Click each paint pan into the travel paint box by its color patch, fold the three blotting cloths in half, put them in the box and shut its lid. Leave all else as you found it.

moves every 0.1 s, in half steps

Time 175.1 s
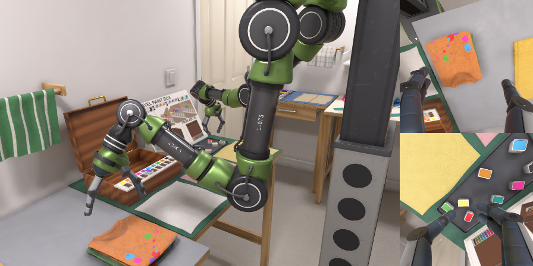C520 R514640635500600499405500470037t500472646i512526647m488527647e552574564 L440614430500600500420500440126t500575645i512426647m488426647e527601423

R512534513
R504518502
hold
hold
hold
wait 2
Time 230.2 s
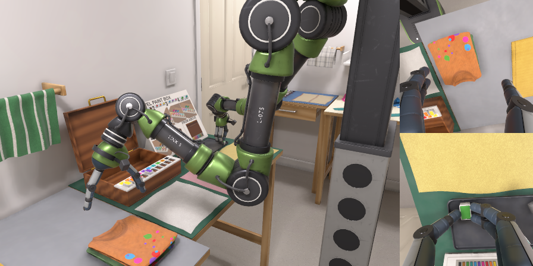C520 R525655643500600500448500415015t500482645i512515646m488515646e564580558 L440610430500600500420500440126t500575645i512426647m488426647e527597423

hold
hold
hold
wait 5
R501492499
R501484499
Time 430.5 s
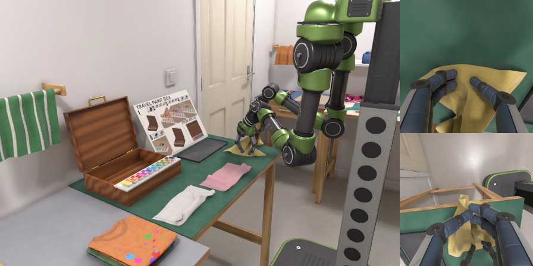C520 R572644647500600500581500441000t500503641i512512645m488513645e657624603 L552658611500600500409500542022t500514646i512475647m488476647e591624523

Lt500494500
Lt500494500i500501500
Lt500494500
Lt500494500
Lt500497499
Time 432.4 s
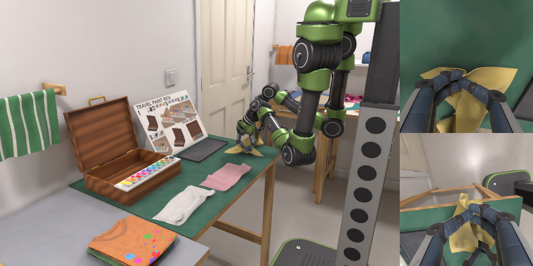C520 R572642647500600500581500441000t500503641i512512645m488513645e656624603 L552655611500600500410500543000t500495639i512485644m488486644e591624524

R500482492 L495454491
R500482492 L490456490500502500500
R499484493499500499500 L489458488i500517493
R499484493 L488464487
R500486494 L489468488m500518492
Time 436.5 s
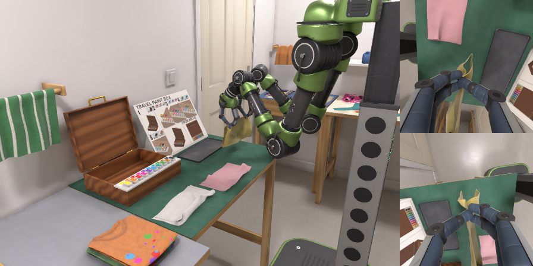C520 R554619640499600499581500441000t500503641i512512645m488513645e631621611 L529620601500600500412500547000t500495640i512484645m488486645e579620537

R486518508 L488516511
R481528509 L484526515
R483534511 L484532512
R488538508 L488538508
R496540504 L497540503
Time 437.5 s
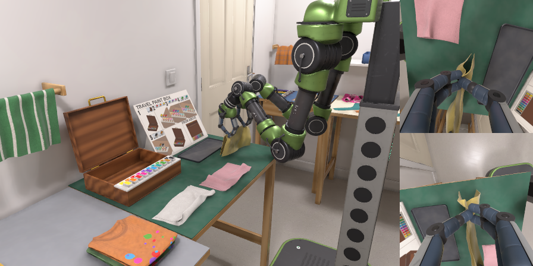C520 R553632640499600500581501441000t500503641i512512645m488513645e639623609 L529632602500600500412500547000t500495640i512484645m488486645e583622530

R549530468 L549530468
R551534467 L551534467
R554536467 L552536465
R554542467 L552540465
R554544467 L554544467
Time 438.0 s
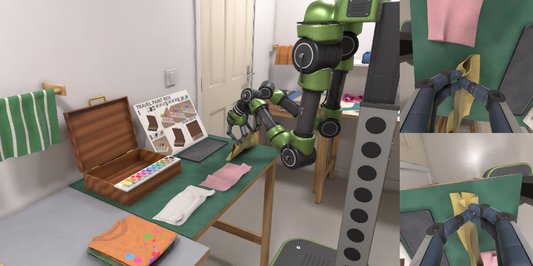C520 R563639634499600501581501441000t500503641i512512645m488513645e653624605 L538639596500600500412500547000t500495640i512484645m488486645e590624519

R552546465 L554546467
R552546465 L552548465
R551546467 L549546468
R546544471 L548544469
R543540473 L542540472
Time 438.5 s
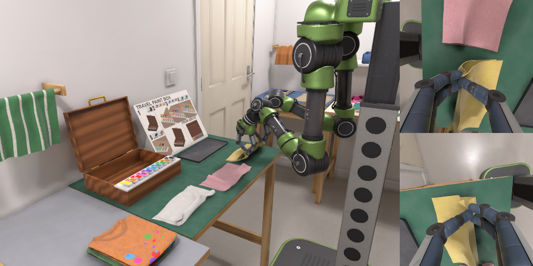C520 R573648627499600501581501441000t500503641i512512645m488513645e669623602 L549648589500600500412500547000t500495640i512484645m488486645e597624506

R539538477 L539538475
R535532479 L533532477
R529528481 L529528481
R522520485 L522520485
R517514489 L516514488
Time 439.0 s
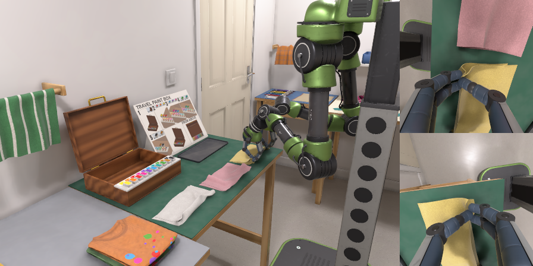C520 R581656622499600501581501441000t500503641i512512645m488513645e679621601 L556656584500600500412500547000t500495640i512484645m488486645e599623497

R510508493 L510506493
hold
L503500497
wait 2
Rt500515490i500485494m500484493 L501500499t500487491i500515494m500515493
Rt500499498i500496498m500495497 Lt500504500i500506498m500506498
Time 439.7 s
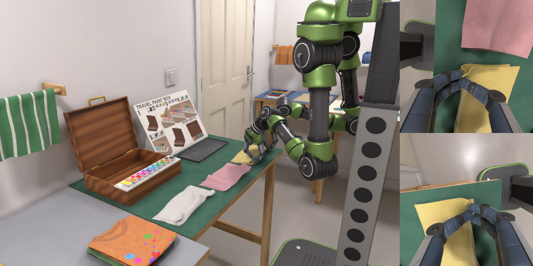C520 R582657621499600500581501441000t500502641i512512645m488513645e680621602 L558657583500600500412500547000t500495640i512484645m488486645e599623496

Rt500480503i500508501m500507501 Lt500521505i500496501m500494501
Rt500477504i500512502m500511502 Lt500527506i500491502m500490502
Rt500472504i500513502m500513502 Lt500529505i500489502m500488502
Rt500485502i500508501m500508501 Lt500516502i500493501m500493501
Rt500494500i500503500m500503500 Lt500506500
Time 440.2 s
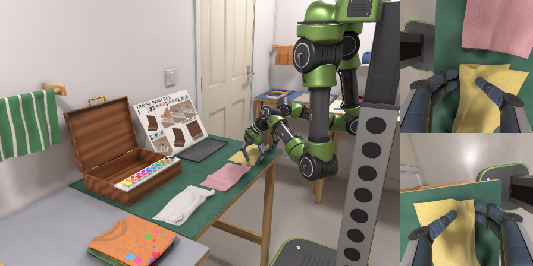C520 R582657621499600500581501441033t500474645i512524646m488524647e680621602 L558657583500600500412500547033t500526646i512476646m488476647e599623496

hold
Rt500501500
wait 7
R501496499 L501496499
R501492499 L501492499
R501484499 L501484499
R503476497 L501476499
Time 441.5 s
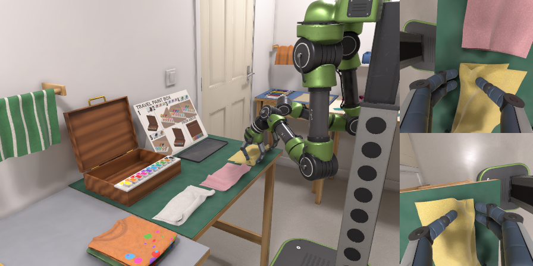C520 R582656621499600500581501441032t500475645i512524646m488524647e680621602 L558656583500600500412500547032t500525645i512476646m488476647e599623496

R503468497 L503468497
R504462496 L506464497
R503466497 L506468497
R503478497 L503478497
hold
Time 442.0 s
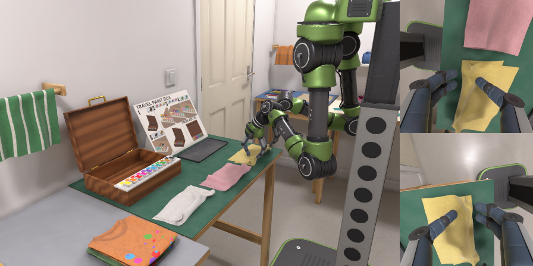C520 R583650621499600500581501441032t500475645i512524646m488524647e679621602 L558650583500600500412500547032t500525645i512476646m488476647e599623497

hold
hold
R503502497t500504500i500497500m500496500 L500502500t500498500i500502500m500502500
R504506496t500505500i500496500m500495500 L500508500t500496499i500503499m500503499
R506512492 L500514500t500498500i500502500m500502500
R506516492i500499500m500498500 L500518500t500496499i500503499m500504499
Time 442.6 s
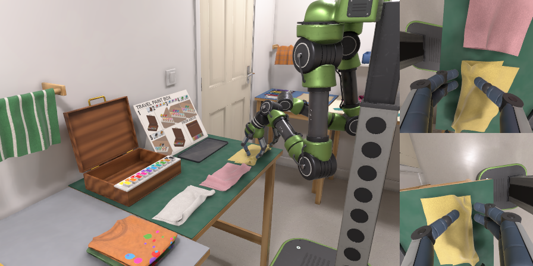C520 R583650620499600501581501441024t500479645i512521646m488520647e679621602 L558651583500600500412500547028t500523645i512478646m488478646e599623497

R506518492t500507498i500495499m500494499 L500518500t500500501i500500501m500500501
R506520492499500499500t500502500i500499500m500499500 L500520500
R505520493t500505498i500496499m500496499 L500520500t500502501
R503520494t500497501i500500501m500502501 L500520500499500501500
R503518497 L500518500
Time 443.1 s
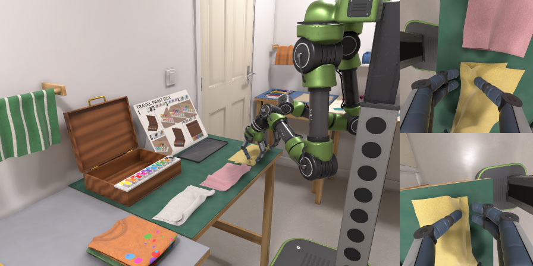C520 R584655619500600500581500441017t500484644i512518646m488517646e681620602 L558655583500600500412500547028t500523646i512477647m488478647e599623496

R501514499i500501501 L501514499
Rm500501500
R500504500 L501504499
hold
hold
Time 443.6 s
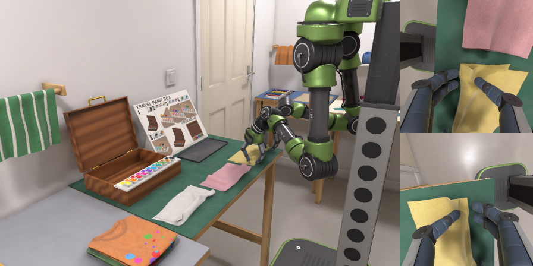C520 R584657619500600500581500441021t500480645i512519647m488519647e682620602 L558657583500600500412500547028t500523646i512477647m488478647e599623496

hold
R501500499
R501502499 L501502499
R501506499 L501506499
R501508499 L501508499
R501508499 L500508500
R501506499 L500508500
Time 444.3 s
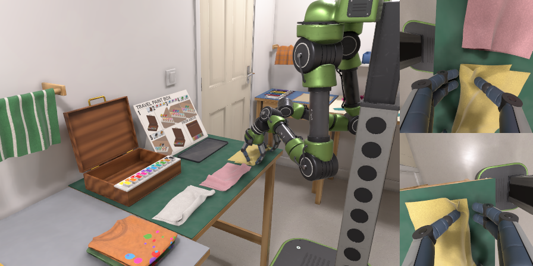C520 R584658619500600500581500441021t500480645i512519647m488519647e682620602 L558658583499600500412500547028t500523645i512477647m488478647e599623495

R500506500
R500506500t500499500 L501506499m500500499
L501504499
hold
Rt500498501
hold
Lt500502501
hold
Rt500497502
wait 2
Rt500504501i500495500m500495500 Lt500496500i500506499m500504500
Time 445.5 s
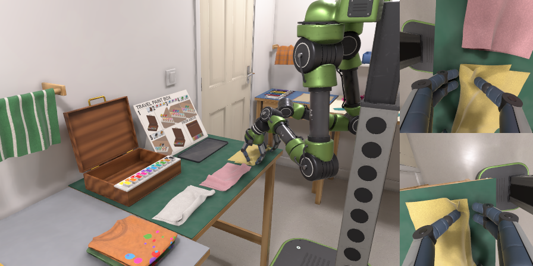C520 R584658619500600500581501441021t500481645i512519647m488519647e682620602 L558658583499600500412499547028t500523645i512477647m488478646e599623495

Rt500505500 Lt500495500i500506500
Rt500505500i500495500m500495500 Lm500504500
R503506497t500500499i500495500m500495500 Lt500495500i500505500m500504500
Ri500495500m500495500 Lt500495500i500505500m500504500
R504504496i500495500m500495500 L503504497t500499500i500506500m500504500
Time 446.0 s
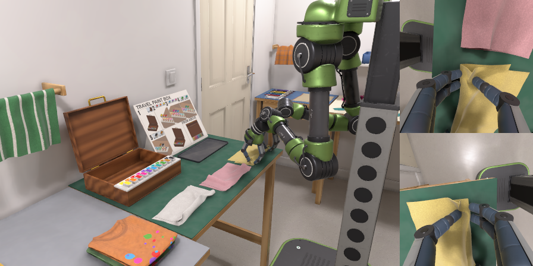C520 R584658619499600500581501441012t500482645i512512647m488512647e682620602 L558658583499600500412499547018t500519646i512485647m488484646e599623495

Ri500494500m500494500 Li500506500m500504501
Rt500499501i500495500m500494500 Li500506500m500504501
Ri500494500m500494500 Li500506499m500505500
R501504499i500494500m500494500 Li500507500m500506500
Ri500494499m500494499 Li500507499m500506499
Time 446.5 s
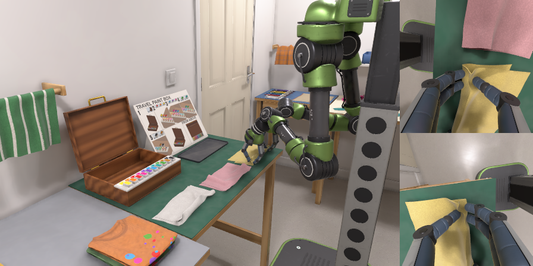C520 R584658619500600500581500441007t500481646i512504647m488505647e682620602 L558658583499600500412499547013t500520646i512490647m488490647e599623495

Rt500507498i500495498m500495498 Lt500499500i500507499m500506500
Rt500518493i500488493m500487493 L499506499i500508499m500506500
Rt500528486i500480488m500481488 Lm500506500
R500504500t500526486i500479488m500480488 Li500508499m500507499
Ri500480488 L497504500t500488496i500511495m500509496
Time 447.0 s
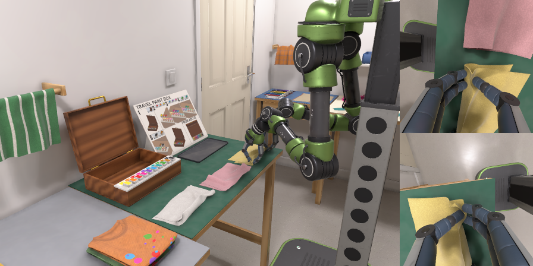C520 R584658619500600500581500441000t500488643i512501645m488499645e682620602 L558658583500600500412500547008t500520646i512493648m488496648e599623495

R499506501 Lt500477490i500519490m500516491
Lt500470484i500524485m500521486
L497504500t500474486i500521488m500522487
Lt500477487
hold
R499504501
L499506501
hold
R499506501
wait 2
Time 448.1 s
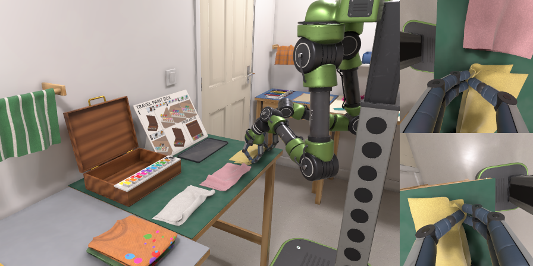C520 R584658619500600500581500441000t500488643i512501645m488499645e682620602 L558658583500600500412500547000t500512643i512498646m488498646e599623495

R499492501 L497492500
R497478503 L496478501
R493462504 L494462503
R491450505 L493452504
R487442507 L491444505t500480489
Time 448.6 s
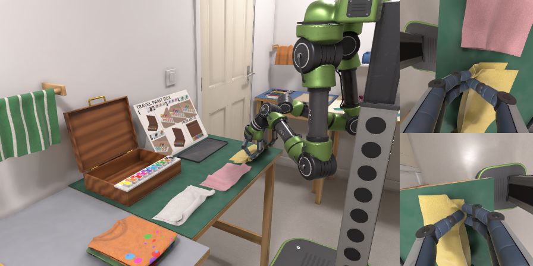C520 R583652620500600500581500441000t500488643i512500645m488499645e680621602 L557652584499600500412500547000t500510642i512500645m488499646e599623497

R486438508 L486438508
R478436512 L481434512
R474434516 L475434515
R467432520 L471434519
R464432523 L465434521
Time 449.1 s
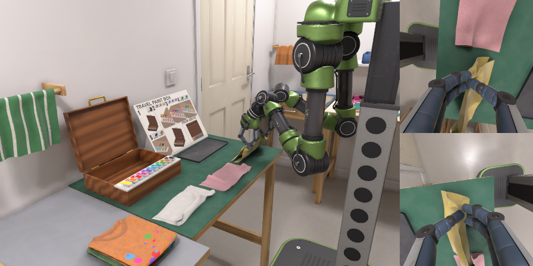C520 R578639623500600500581500441000t500488643i512500645m488499645e669623603 L553639587500600500412500547000t500510642i512500645m488499646e596624506

R459434524 L462434524
R457434527 L459434527
R454436529 L455436528
R451440532 L452440531
R449444533 L449442531500500500500
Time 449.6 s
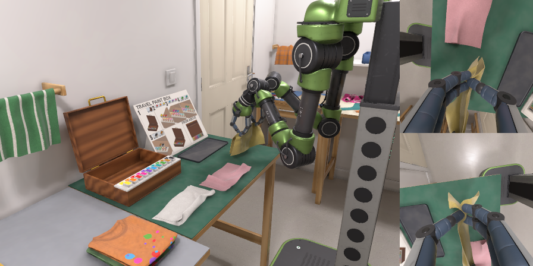C520 R568626629500600500581500441000t500488643i512500645m488499645e650624605 L543626593500600500412500547000t500510642i512500645m488499646e589624522

R448446532 L451446532
R446450533 L449450531
R448452532 L449454531
R449458533 L451458529
R452462531 L454462529
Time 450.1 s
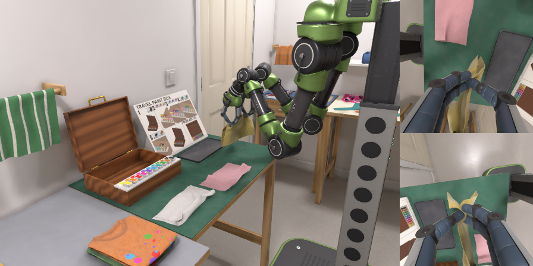C520 R557616636500600500581500441000t500488643i512500645m488499645e632622610 L533616599500600500412500547000t500510642i512500645m488499646e580620536

R454466529 L455466528
R457470527 L459470527
R461474525 L462474524
R468478521 L468478521
R480486513 L480484513
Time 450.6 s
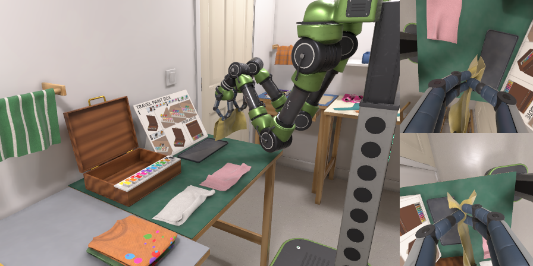C520 R548611642500600500581500441000t500488643i512500645m488499645e621618614 L524611605500600499412500547000t500510642i512500645m488500646e573616545

R490492507
L497496500
hold
hold
L501500499
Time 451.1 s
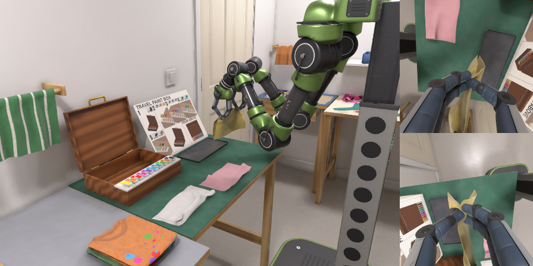C520 R548610642500600500581500441000t500488643i512500645m488499645e619617615 L524610605500600500412500547000t500510642i512500645m488500646e572615546

L501500499501500499500
hold
hold
hold
hold
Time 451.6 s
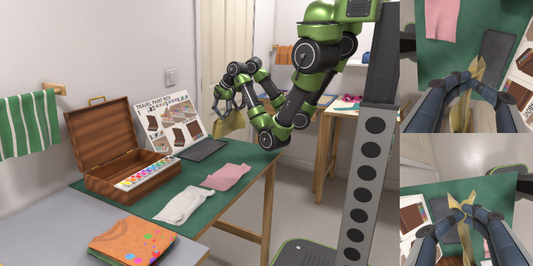C520 R548610642500600500581500441000t500488643i512500645m488499645e619617615 L524610605500600500412500547000t500510642i512500645m488500646e572615546

hold
hold
hold
hold
hold
hold
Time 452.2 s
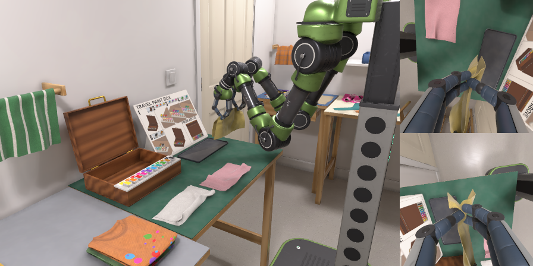C520 R548610642500600500581500441000t500488643i512500645m488499645e619617615 L524610605500600500412500547000t500510642i512500645m488500646e572615546

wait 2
B500501500
B500506500
B500514500
L500498494500500500500 B500524500
B500533500
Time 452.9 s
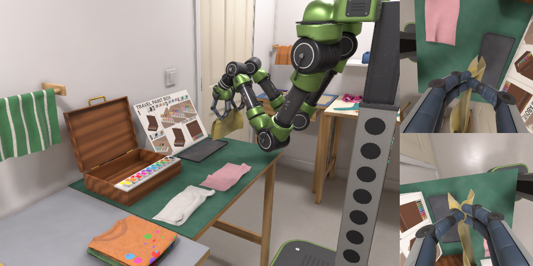C520 R545610639500600499581500441000t500488643i512500645m488499645e616617610 L521610602500600500412500547000t500510642i512500645m488500646e569615541

B500541500
B501549500
B501555500
B500561500
B500565501
